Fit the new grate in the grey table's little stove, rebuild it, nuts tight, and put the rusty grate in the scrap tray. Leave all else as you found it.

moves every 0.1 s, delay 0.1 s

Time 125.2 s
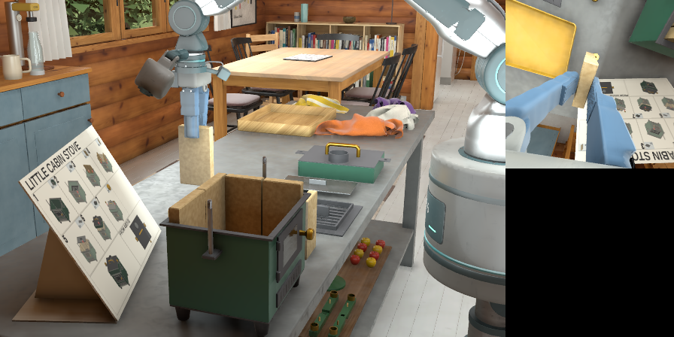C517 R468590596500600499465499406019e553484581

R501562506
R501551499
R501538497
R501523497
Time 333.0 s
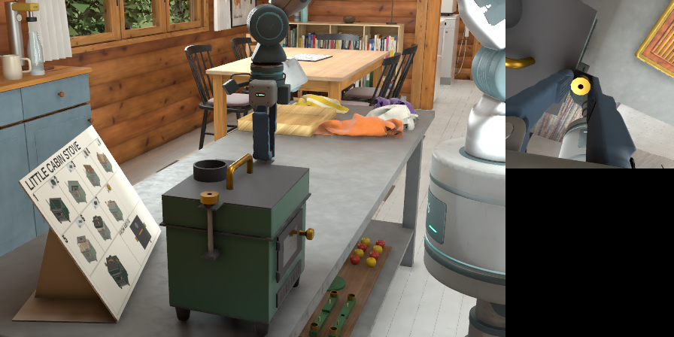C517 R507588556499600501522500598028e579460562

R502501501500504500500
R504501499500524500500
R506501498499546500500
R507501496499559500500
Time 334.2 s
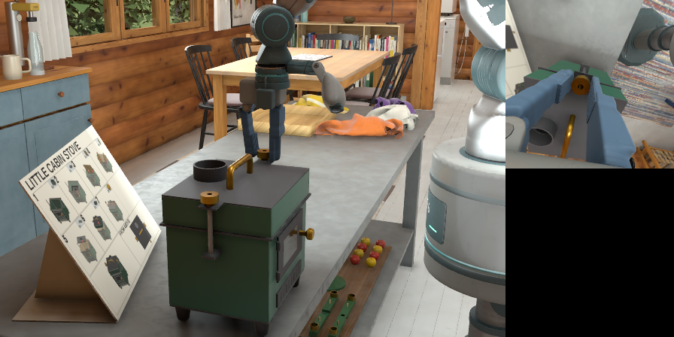C517 R510588551499600501589501454028e580460559

R495500497499562501500
R494501498499562501500
R494501500499562501500
R494501502500561501500
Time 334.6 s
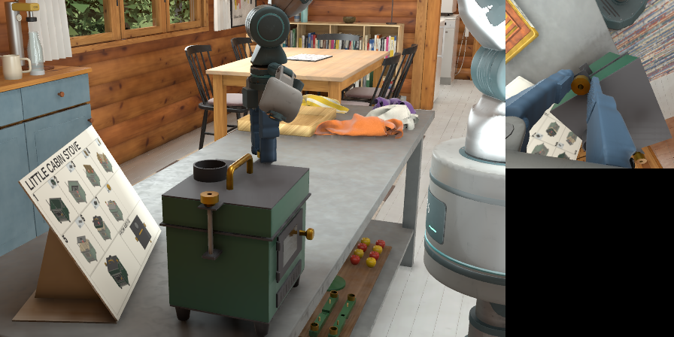C517 R507588549500600501522501403028e578461559

R494501503500561501500
R495501505500561501500
R496501506500562501500
R497501507500562501500
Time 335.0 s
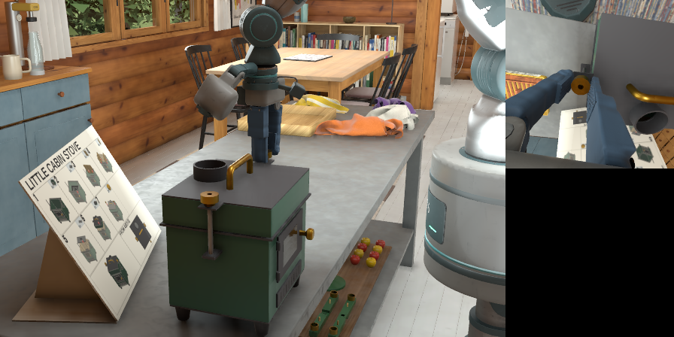C517 R504588550500600500441500419028e576462559

R498501508500561501500
R500501508500561501500
R501501508500562501500
R503501508501562500500
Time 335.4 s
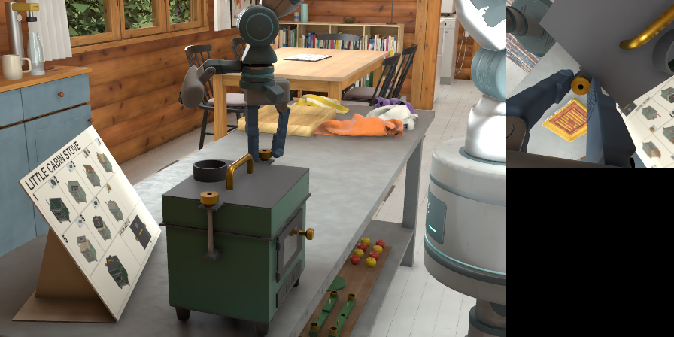C517 R503588552499600499400499493028e576462560

R505501508501561500500
R506501507501561500500
R507501505500557500500
R505501503500537500500
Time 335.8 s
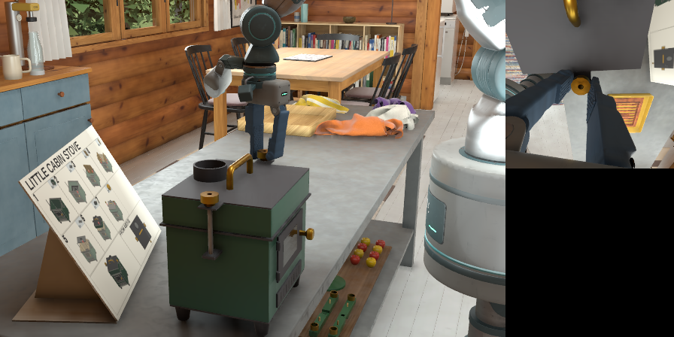C517 R504588555498600500430499571028e577462561

R503500502500515499500
hold
hold
R501500501500500500515
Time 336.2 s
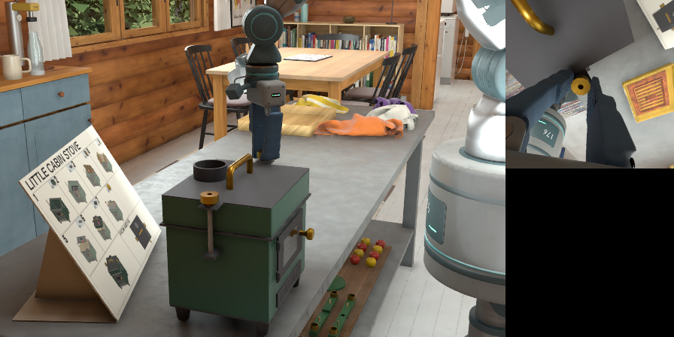C517 R505588556499600500457500590028e577461562

R501500501500500500513
hold
hold
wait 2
R501500500
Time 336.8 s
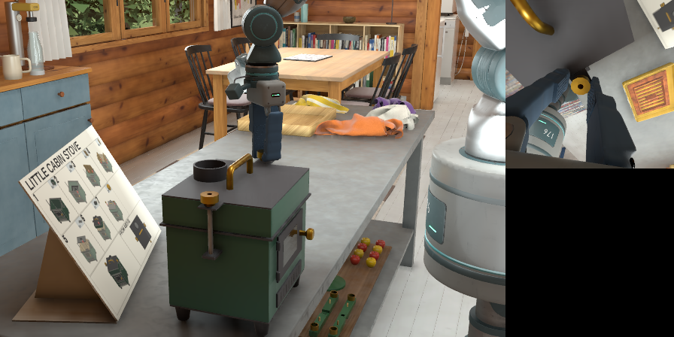C517 R505588556499600500458500591041e577461562

hold
R501501500500499500500
R499501502500496500500
R498501503500489501500
R496501501500471501500
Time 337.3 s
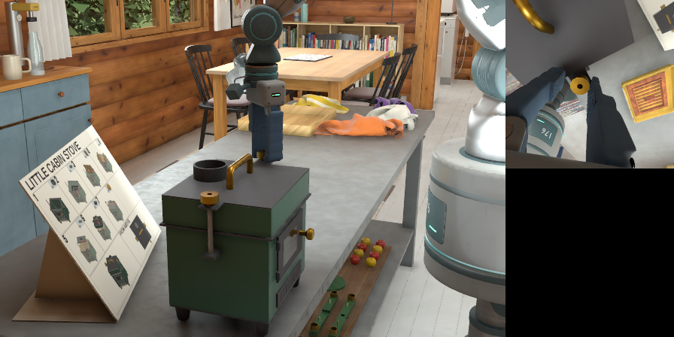C517 R505588556499600500454500589041e577461562

R495500496500452500500
R495500493501441500500
R496501491500439500500
R499501491500439500500
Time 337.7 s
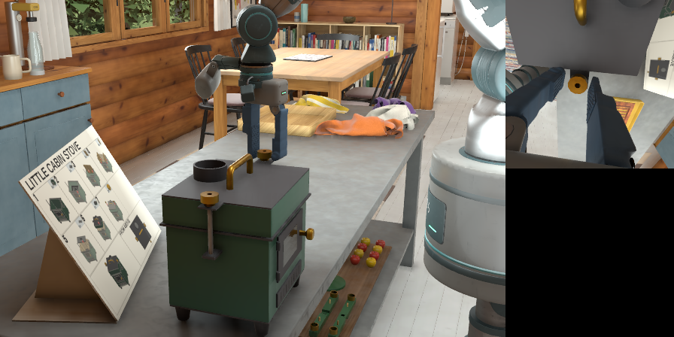C517 R502588555499600501409499542041e576462561

R501501490500439500500
R503500491500439501500
R505500491499440501500
R507500493499440500500
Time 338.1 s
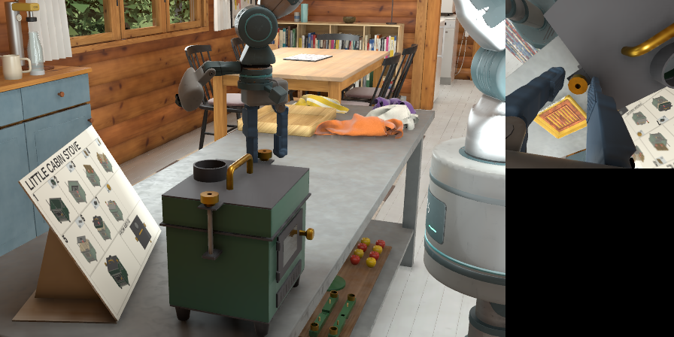C517 R502588551499600501409499458041e575463559

R508501494500439500500
R509501495500439500500
R510500497500440500500
R511500500500440500500
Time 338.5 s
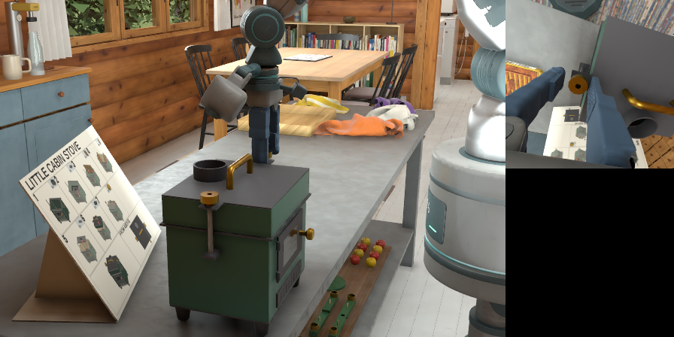C517 R505588548499600500471500404041e577462558

R511500502500439500500
R511501504500439499500
R510501505501440499500
R508501507501440500500
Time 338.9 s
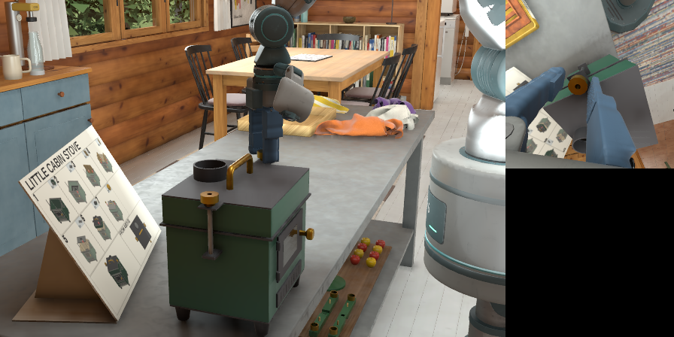C517 R509588549499600500553501415041e580460558

R507500508500439500500
R504500510500439500500
R502501510501439499500
R501501510501439500500
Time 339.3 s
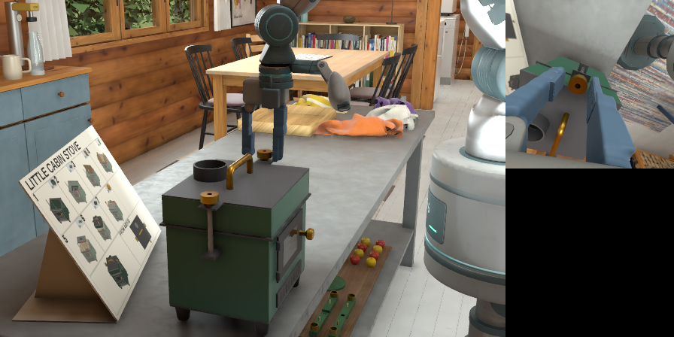C517 R511588552498600500599502485041e581459560

R499501510501440500500
R497500510501440500500
R495501508501439500500
R494501506501439500500
